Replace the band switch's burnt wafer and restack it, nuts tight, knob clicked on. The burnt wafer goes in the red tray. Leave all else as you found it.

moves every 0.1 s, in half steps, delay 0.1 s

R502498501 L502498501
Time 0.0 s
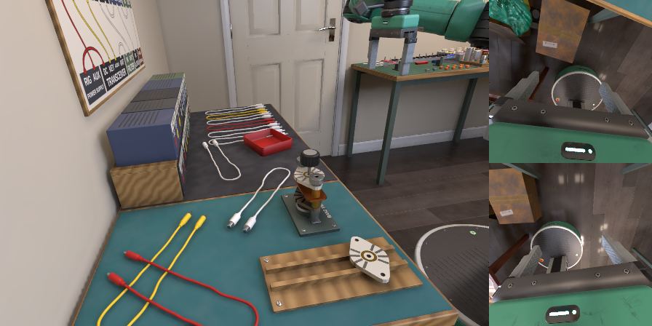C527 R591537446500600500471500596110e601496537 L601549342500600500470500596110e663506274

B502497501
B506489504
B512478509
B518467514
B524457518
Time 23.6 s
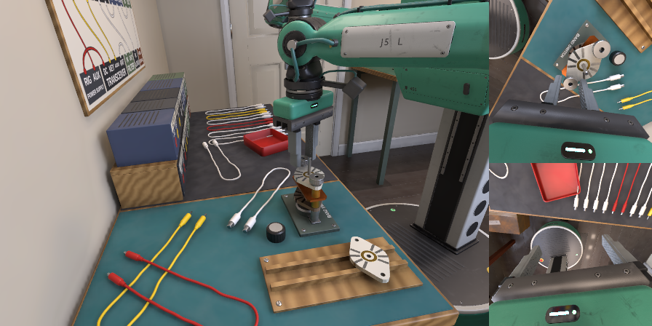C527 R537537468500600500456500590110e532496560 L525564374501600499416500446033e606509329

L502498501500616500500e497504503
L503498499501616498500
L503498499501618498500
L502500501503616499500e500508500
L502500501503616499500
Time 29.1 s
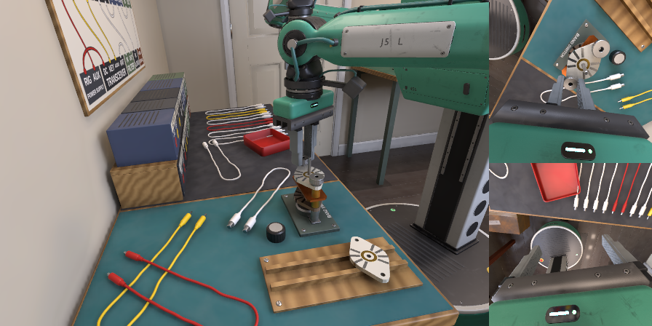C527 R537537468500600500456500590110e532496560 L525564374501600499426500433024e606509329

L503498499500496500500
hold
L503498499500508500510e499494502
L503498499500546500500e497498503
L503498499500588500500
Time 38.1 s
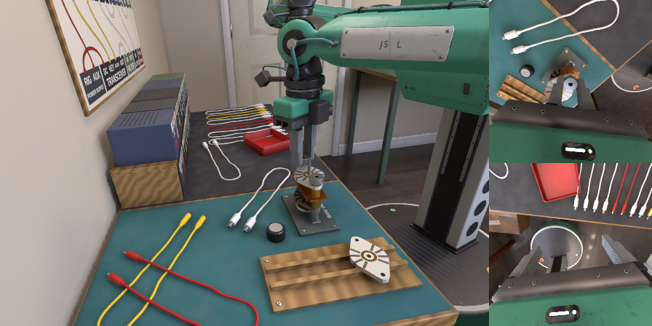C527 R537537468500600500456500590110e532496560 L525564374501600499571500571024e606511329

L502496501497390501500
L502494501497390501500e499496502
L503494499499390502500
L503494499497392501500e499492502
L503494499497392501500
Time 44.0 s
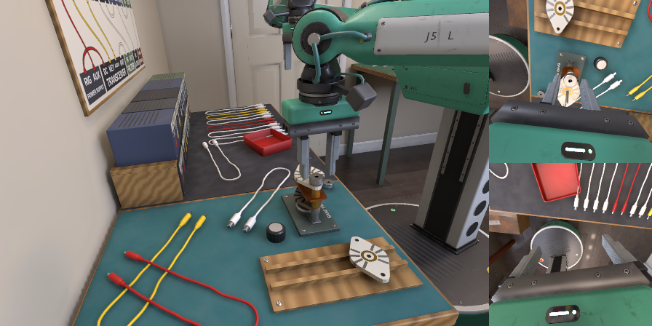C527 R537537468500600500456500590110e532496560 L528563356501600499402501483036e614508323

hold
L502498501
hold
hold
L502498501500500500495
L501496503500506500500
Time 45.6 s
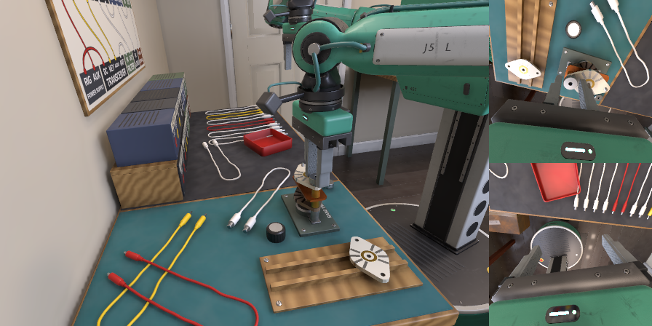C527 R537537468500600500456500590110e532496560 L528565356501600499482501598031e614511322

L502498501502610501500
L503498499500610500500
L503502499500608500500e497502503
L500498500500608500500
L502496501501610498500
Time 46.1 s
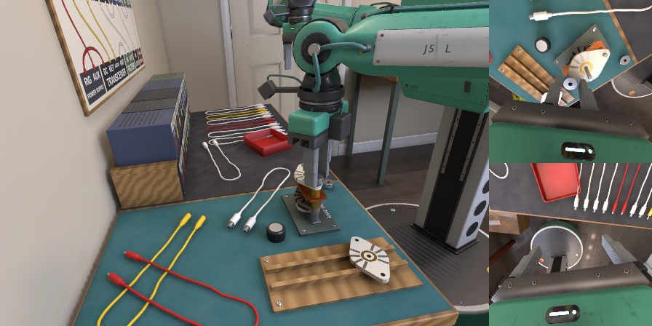C527 R537537468500600500456500590110e532495560 L528565356500600499572500570031e614511322

L502496501501610498500e499500502
L503500499500610500500
L503498499500608500500
L502498501501610498500e499504502
L502498501501610498500
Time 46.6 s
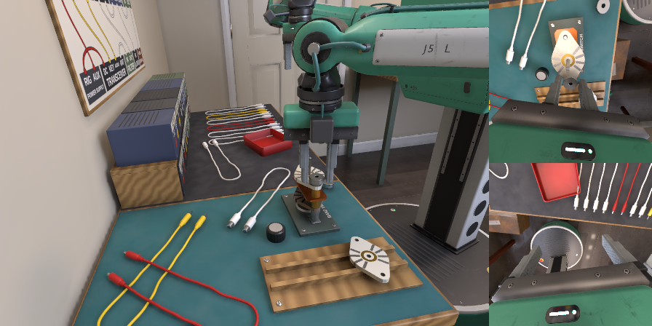C527 R537537468500600500456500590110e532496560 L528564356501600499598499479031e614512322

L502498501502610501500
L502500501502610501500e500504500
L503498499500610500500
L503498499500612500500
L502500501501610498500e498502504
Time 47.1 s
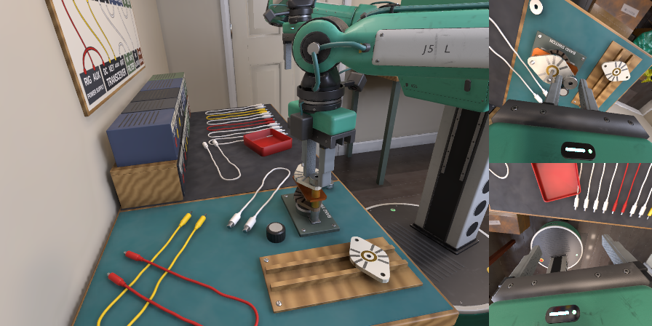C527 R537537468500600500456500590110e532495560 L528564356501600499537499407031e614512322

L502498501501602498500
L502496501500566500500
hold
hold
L503500499500500500484
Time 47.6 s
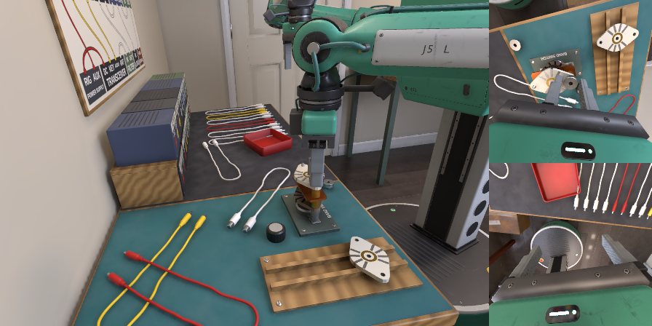C527 R537537468500600500456500590110e532496560 L528564356501600499479499402031e614512322

hold
L502498501
hold
L502498501500492500500
L502498501500454500500
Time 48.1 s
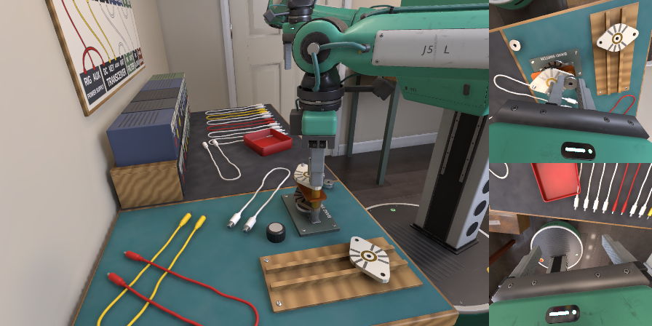C527 R537537468500600500456500590110e532496560 L528565356501600499479499402024e614512322

L502498501500410500500e497496503
L502498501499388502500
L502498501499384502500
L502498501499382502500e500500500
L502498501499382502500
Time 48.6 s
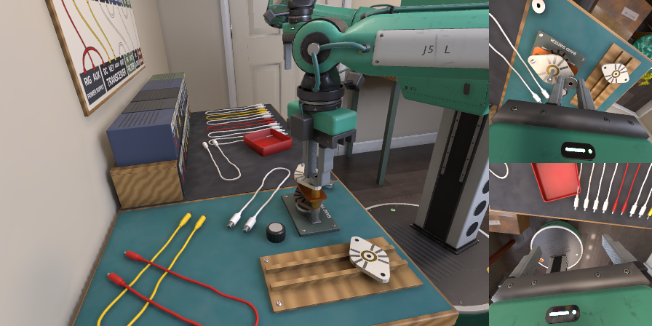C527 R537537468500600500456500590110e532496560 L528565356501600499558499419024e614512322

L502498501497384501500
L502498501497386501500e499500502
L502498501499384502500
L502498501500382500500e499496502
L502498501499384502500
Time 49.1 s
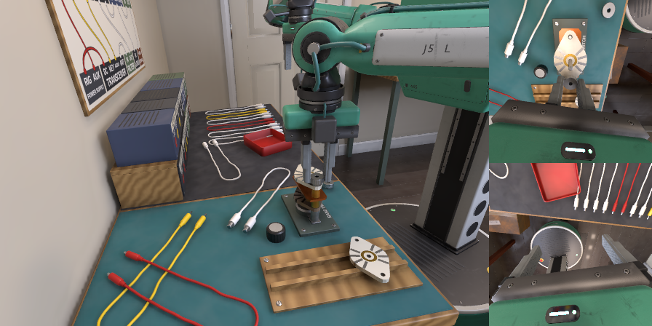C527 R537537468500600500456500590110e532495560 L528564356501600499600499509024e614512322

L502498501499384502500
L502498501499384502500e494500504
L502498501499382502500
L502498501499382502500
L502498501497384501500e497494503
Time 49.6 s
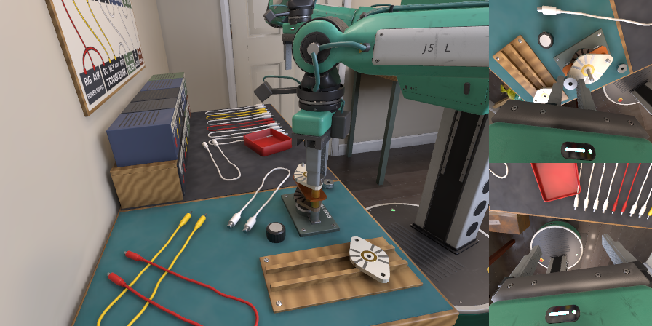C527 R537537468500600500456500590110e532496560 L528564356501600499542500591024e614511322

L502498501497382501500
L502498501497384501500
L502498501497386501500
L502498501497384501500e497496503
L502498501497384501500
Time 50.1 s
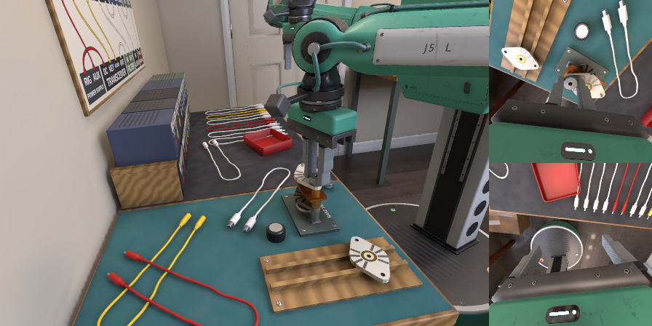C527 R537537468500600500456500590110e532496560 L528564356501600499443501582024e614511322

L502498501497382501500
L502498501499384502500e494498504
L502498501500384500500
L502498501500384500500
L502498501499384502500e497498501
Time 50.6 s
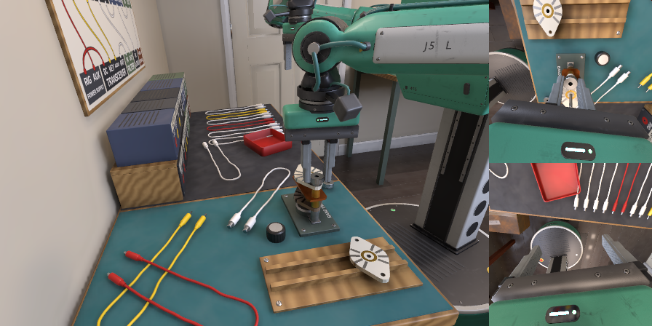C527 R537537468500600500456500590110e532496560 L528564356501600499400501492024e614510322

L502498501497384501500
L502498501497390501500e499494502
L502498501499428502500
L502498501499472502500
hold
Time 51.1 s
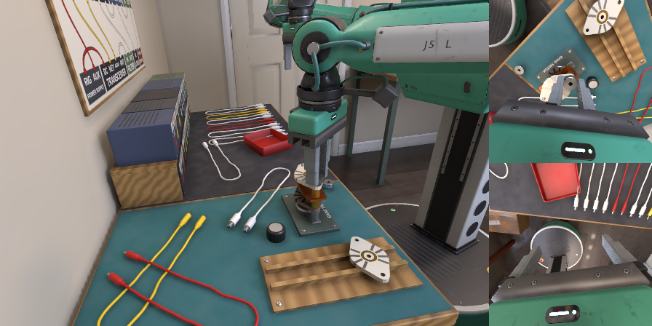C527 R537537468500600500456500590110e532496560 L528564356501600499439500421024e614509323

hold
L502498501500546500510
L502498501500594500509
L502498501500616500500e497500503
L503498499500616500500
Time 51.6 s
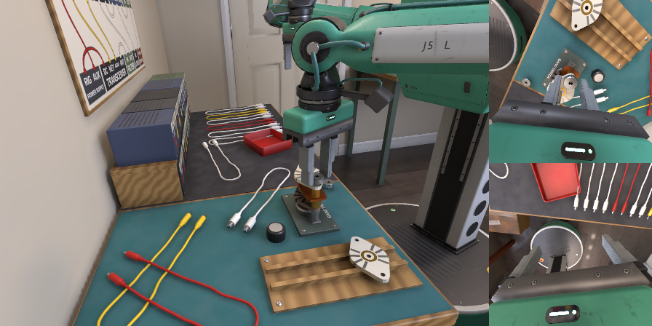C527 R537537468500600500456500590110e532495560 L528564356501600499412500453033e614510323

L503498499502616501500
L503498499503618499500e500506500
L503500499501618498500
L502498501500616500500
L502500501500616500500e497504503
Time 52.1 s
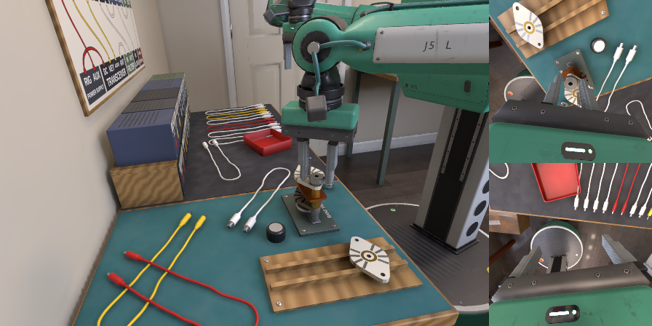C527 R537537468500600500456500590110e532495560 L528564356501600499415501552033e614510322

L503496499500616500500
L502496501501618498500
L502496501501618498500e497502503
L502500501501616498500
L503498499502616501500
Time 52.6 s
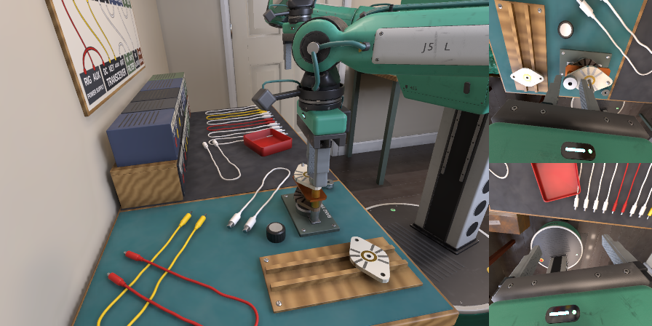C527 R537537468500600500456500590110e532496560 L528564356501600499502501600033e614511322

L502498501502616501500e500502500
L503498499500616500500
L502498501500616500500
L502500501501616498500e494506504
L503500499501618498500
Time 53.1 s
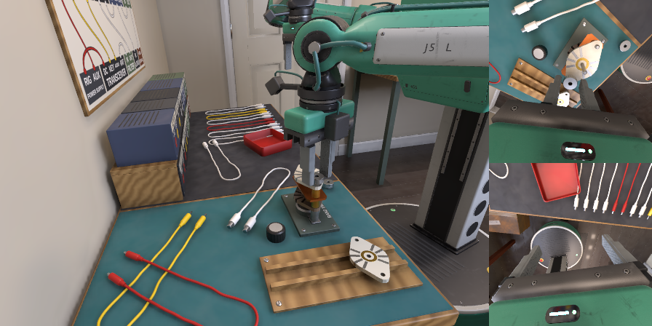C527 R537537468500600500456500590110e532495560 L528564356501600499587500549033e614511322

L503498499500616500500
L502498501500616500500e499500502
L502496501500616500500
L502498501500616500500
L503498499503618499500e497502503
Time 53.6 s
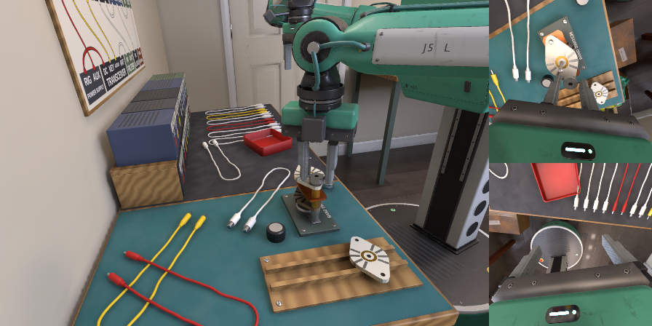C527 R537537468500600500456500590110e532495560 L528564356501600499586499449033e614512322

L503498499503616499500
L502498501500616500500
L502498501500618500500e497498503
L502498501500602500481
L502496501500524500500
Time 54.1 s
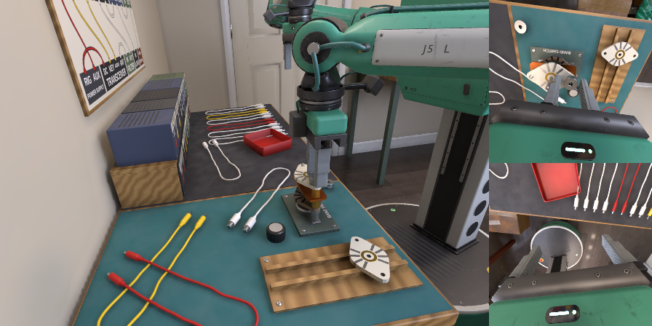C527 R537537468500600500456500590110e532496560 L528564356501600499500499400033e614512322

L502498501500440500500
L502498501500394500500e497498503
L502498501499384502500
L502498501499384502500
L502498501499384502500
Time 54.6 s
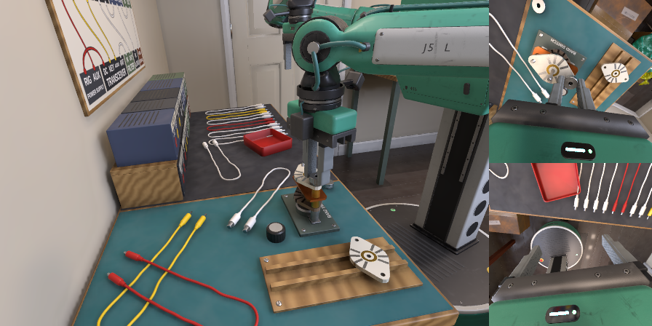C527 R537537468500600500456500590110e532496560 L528564356501600499558499418024e614511322

L502498501499384502500e497498501
L502498501499384502500
L502498501499382502500
L502498501499382502500e497500503
L502498501499384502500
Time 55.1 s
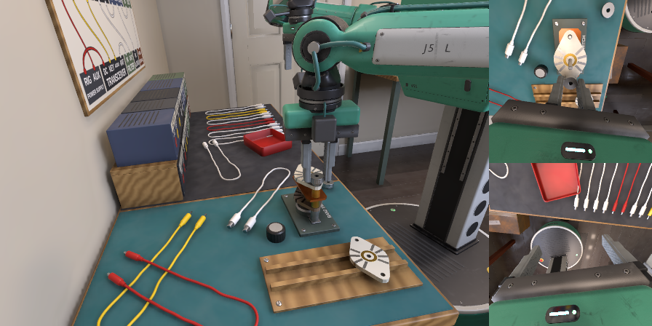C527 R537537468500600500456500590110e532495560 L528564356501600499600499509024e614512322

L502498501499384502500
L502498501499384502500e494496504
L502498501499384502500
L502498501497384501500
L502498501497382501500e494498504
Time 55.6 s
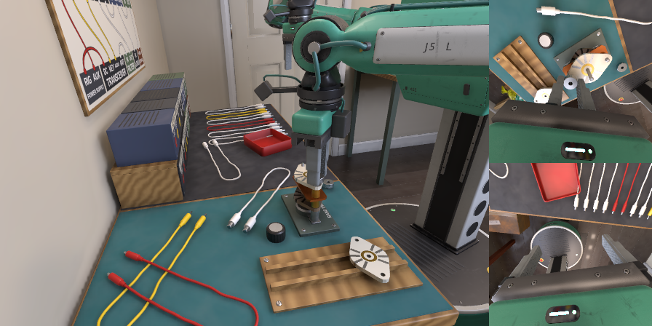C527 R537537468500600500456500590110e532496560 L528564356501600500543500590024e614511322

L502498501497382501500
L502498501497384501500
L502498501497382501500e494498504
L502498501497382501500
L502498501497384501500
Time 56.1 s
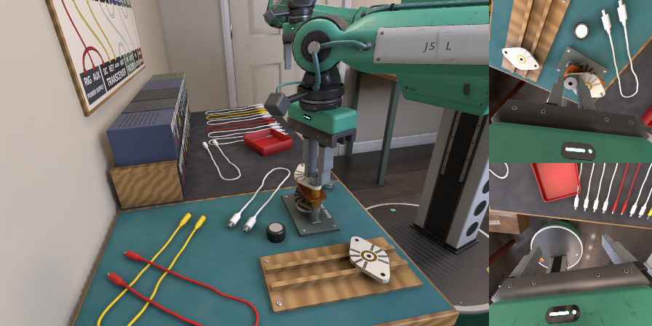C527 R537537468500600500456500590110e532496560 L528564356501600499443501582024e614511322

L502498501497384501500e497494503
L502498501500382500500
L502498501500384500500
L502498501499384502500e497498503
L503498499497384501500
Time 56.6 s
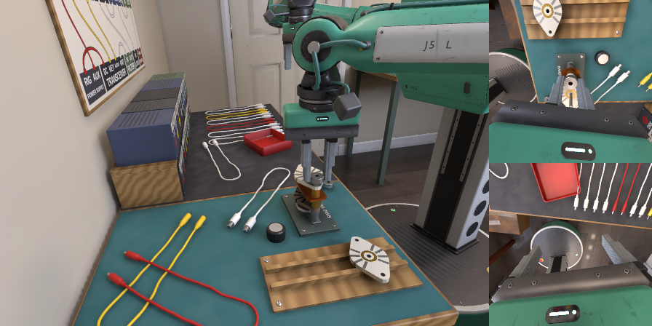C527 R537537468500600500456500590110e532496560 L528564356501600499400501493024e614510322

L503498499497382501500
L502498501499390502500e497500501
L502498501499430502500
hold
hold
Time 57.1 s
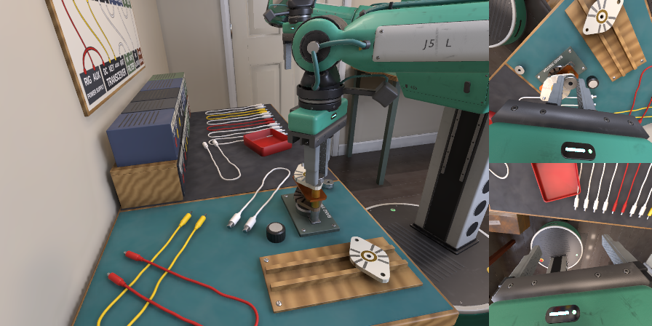C527 R537537468500600500456500590110e532495560 L528564356501600499438500421024e614509323

hold
L503500499500546500510
L503500499500592500500e497500503
L503498499500614500500
L502496501500616500500
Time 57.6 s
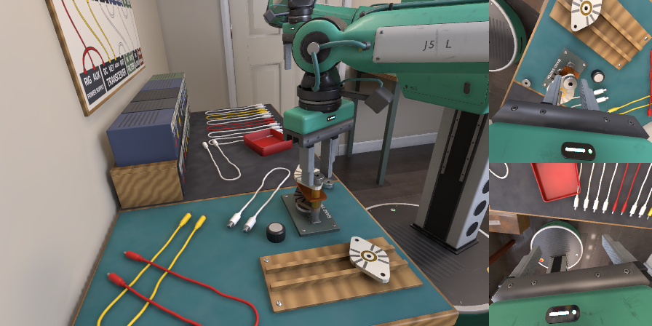C527 R537537468500600500456500590110e532496560 L528564356501600499412500453034e614509323

L502498501502616501500
L502500501501616498500e497502503
L503500499501614498500
L502496501500618500500
L503500499500616500500e500506500
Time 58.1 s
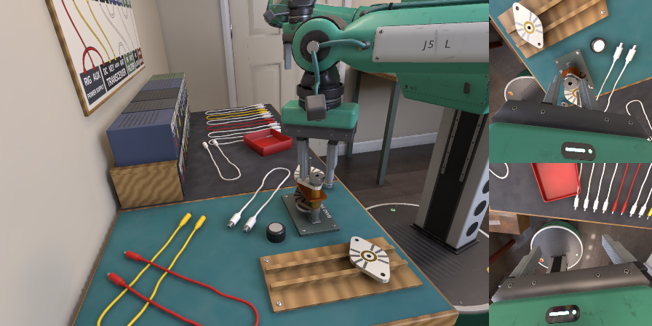C527 R537537468500600500456500590110e532496560 L528564356501600499414501552034e614510323

L503498499500616500500
L502496501501616498500
L502498501501616498500e497504503
L500498500503618499500
L503498499501616498500e497500503
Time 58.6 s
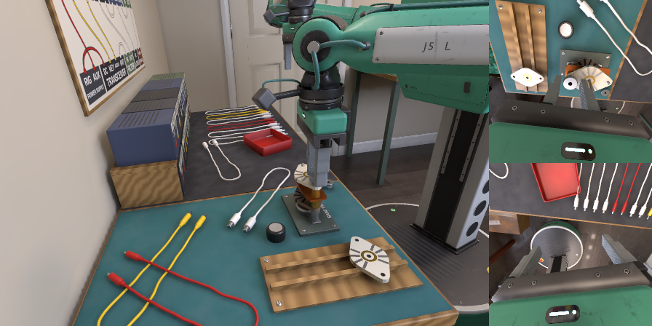C527 R537537468500600500456500590110e532496560 L528564356501600499502501600034e614511322

L502498501500616500500
L502498501500616500500
L502498501503616499500e497500503
L503500499501616498500
L503498499500616500500
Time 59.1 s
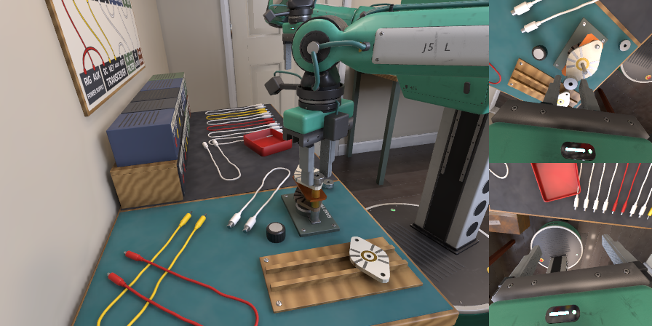C527 R537537468500600500456500590110e532496560 L528564356501600499588499548034e614511322

L502498501500616500500e497502503
L502498501502616501500
L502498501502616501500
L503498499500616500500e500502500
L503498499500614500500
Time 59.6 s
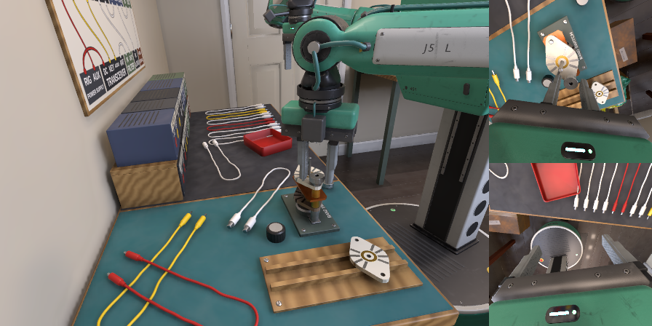C527 R537537468500600500456500590110e532496560 L528564356500600499586499449034e614512322

L502498501501616498500
L502500501501618498500e499504502
L502498501500616500500
L503496499500600500481
L504498500500524500500
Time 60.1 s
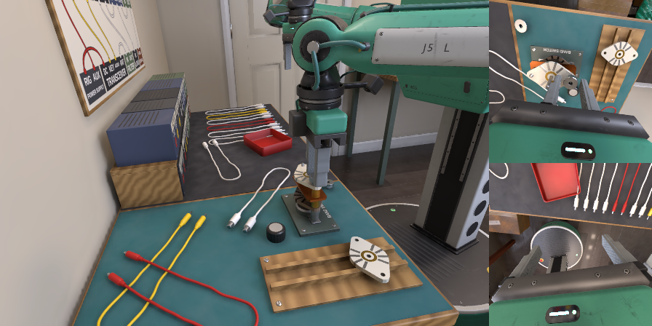C527 R537537468500600500456500590110e532495560 L528564356501600499500499400034e614512322

L502498501500438500500e499498502
L502498501500394500500
L502498501499384502500
L502498501499384502500e497496503
L502498501499382502500
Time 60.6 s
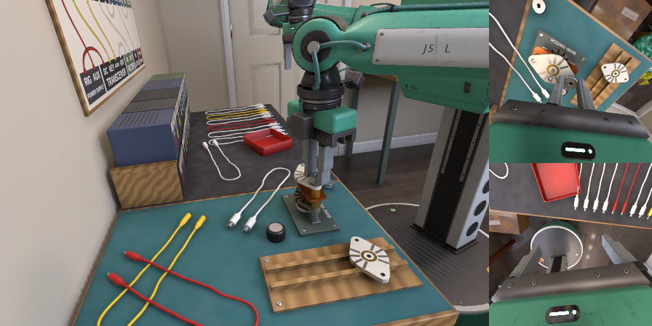C527 R537537468500600500456500590110e532496560 L528564356501600499558499418023e614512322

L502498501499382502500
L502498501497382501500
L502498501500384500500e491498505
L502498501500384500500
L502498501500384500500
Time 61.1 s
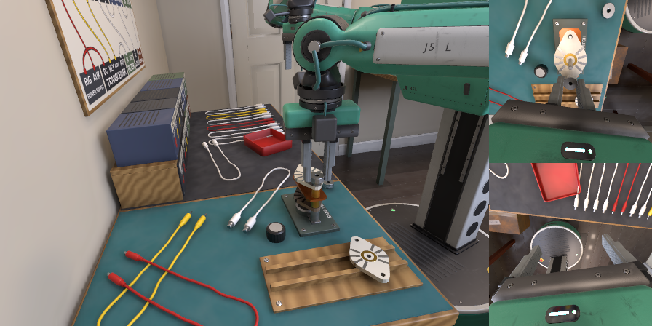C527 R537537468500600500456500590110e532496560 L528564356501600499600499509023e614512322

L502498501499382502500e494498504
L502498501497384501500
L502498501497384501500
L502498501499384502500e497500501
L502498501499384502500
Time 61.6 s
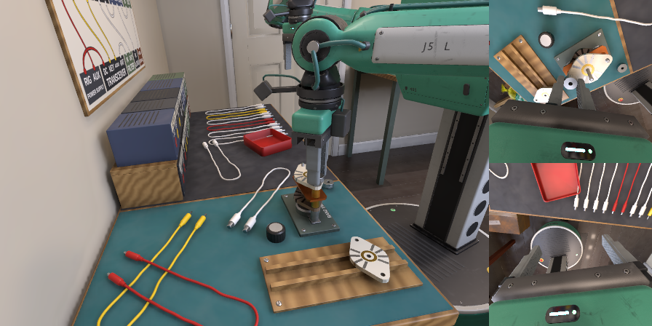C527 R537537468500600500456500590110e532496560 L528564356501600499542501591023e614511323

L502498501499384502500e497494503
L502498501497384501500
L502498501497384501500
L502498501497382501500e494498504
L502498501497382501500
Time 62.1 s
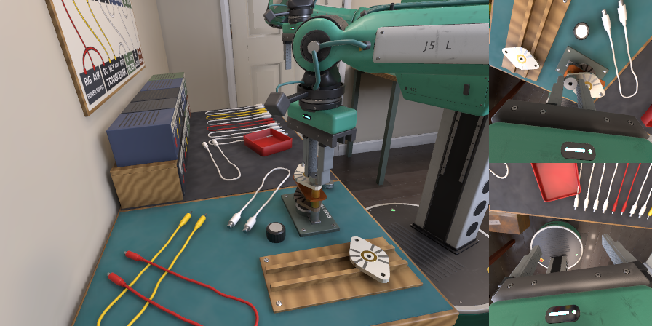C527 R537537468500600500456500590110e532496560 L528564356501600499443501582023e614510322

L502498501497384501500
L502498501497384501500e494498504
L502498501500384500500
L502498501500384500500e497494503
L502498501499384502500
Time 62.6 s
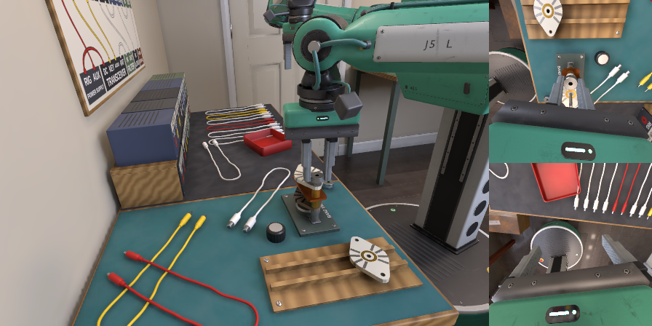C527 R537537468500600500456500590110e532496560 L528564356501600499400501491023e614510322

L502498501497384501500
L502498501500392500500e497498503
L502498501500430500500
L502498501500472500500
hold
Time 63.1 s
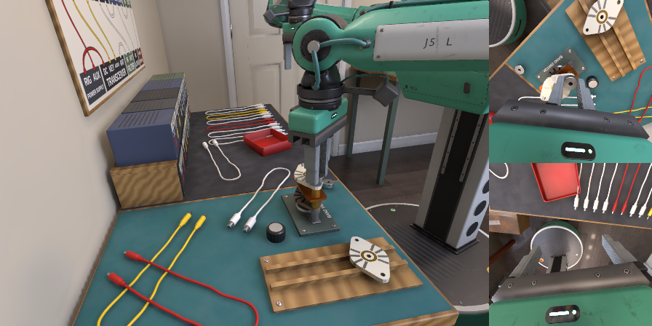C527 R537537468500600500456500590110e532496560 L528564356501600499438500421023e614508323

hold
L502498501500548500510
L502498501500594500500
L503498499500614500500e500504500
L503500499501616498500
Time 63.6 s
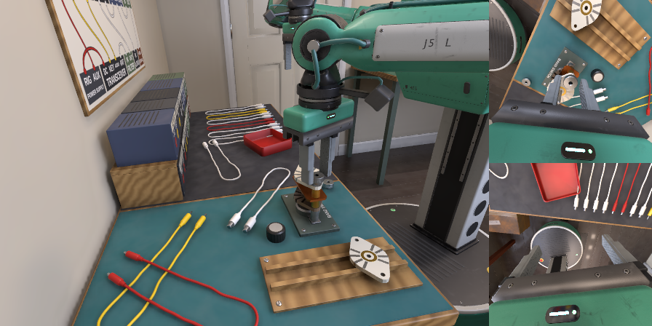C527 R537537468500600500456500590110e532496560 L528564356501600499412500452033e614509323

L503498499501616498500
L502500501503616499500e497502503
L503498499502618501500
L503496499500616500500
L502498501500616500500
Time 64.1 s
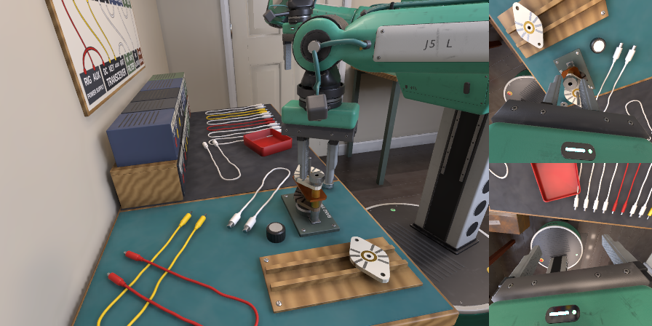C527 R537537468500600500456500590110e532496560 L528564356500600499414501552033e614509322

L502500501501616498500e497504503
L502498501501618498500
L502496501500618500500
L502498501500618500500e497500503
L503500499501616498500
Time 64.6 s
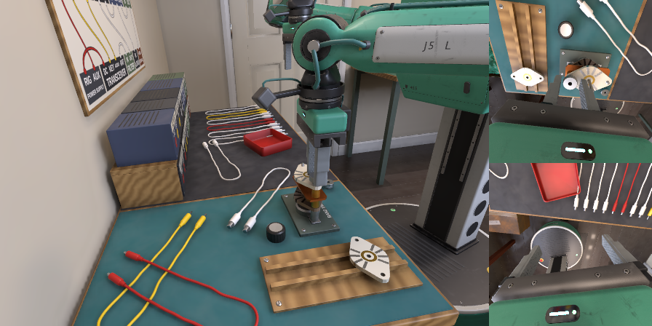C527 R537537468500600500456500590110e532496560 L528564356500600499501501600033e614511322

L503498499501618498500
L502498501503616499500e497502503
L502498501502618501500
L502498501500618500500
L503498499500616500500e497506501
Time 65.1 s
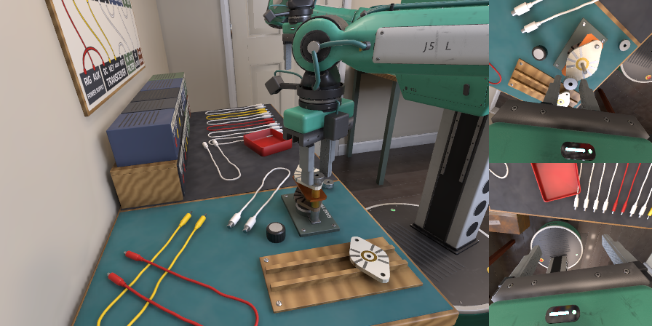C527 R537537468500600500456500590110e532496560 L528564356501600499587500549033e614511322

L503498499500616500500
L503498499500616500500e497502501
L502502501501618498500
L502498501501616498500e499500502
L502498501502616501500
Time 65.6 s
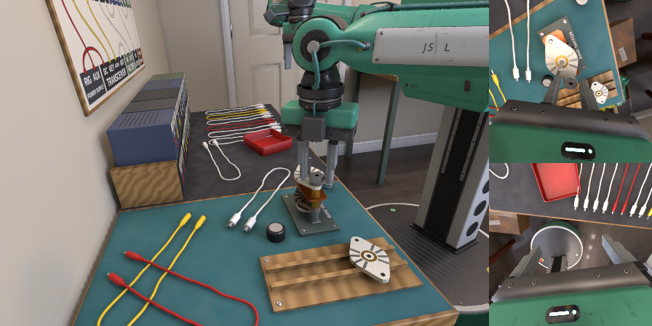C527 R537537468500600500456500590110e532495560 L528564356501600499586498449033e614512322

L503496499502616501500
L503498499500616500500e494500504
L502498501500618500500
L502498501500604500481
L502498501500524500500
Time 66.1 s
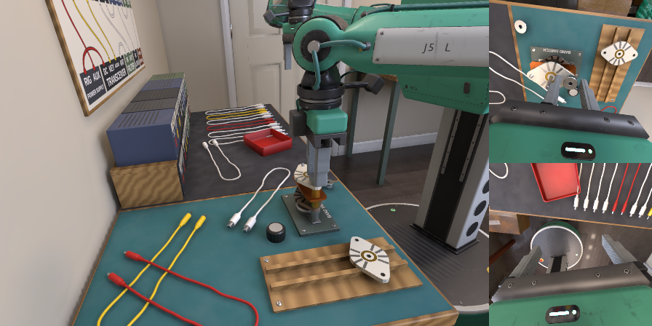C527 R537537468500600500456500590110e532496560 L528564356501600499500499400031e614512322

L503498499500438500500e494498504
L503498499500392500500
L503498499499386502500e494496504
L502498501499382502500
L502498501499384502500
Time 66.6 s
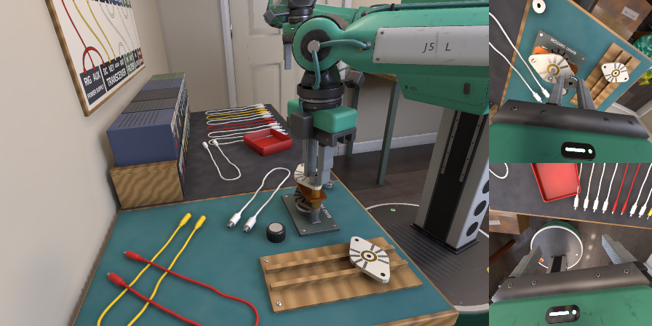C527 R537537468500600500456500590110e532496560 L528564356501600499557499418024e614512322

L502498501500382500500e497498501
L502498501498382499500
L502498501497384501500
L502498501497384501500e499500502
L502498501500384500500
